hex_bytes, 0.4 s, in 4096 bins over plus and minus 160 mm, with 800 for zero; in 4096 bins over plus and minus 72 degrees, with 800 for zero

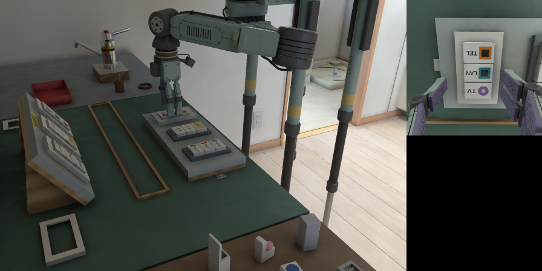R -104 469 1083, 0 100 0, 43 0 -90, 79. Base. Camera 540, 0 47 88, 100 0 0

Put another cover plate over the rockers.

3995CE77980080080056E800800800
